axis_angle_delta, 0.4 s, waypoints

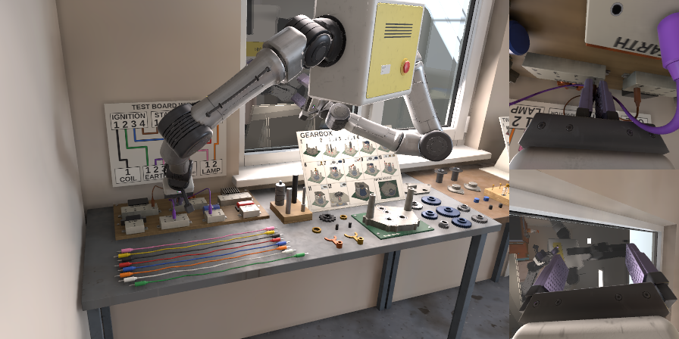R 283 -63 1185, 85 20 48, -52 38 76, 94. L 457 355 822, 50 -24 -83, 44 90 0, 9. Base. Camera -616 1082 1411, 65 -67 -35, -71 -70 3

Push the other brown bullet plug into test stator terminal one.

right position: 0.0 0.0 0.0
left position: -0.2 -0.1 -1.2; rotation: 0.43 0.87 0.22 0.3; gripper: 0.0
base: 0.0 0.0 0.0
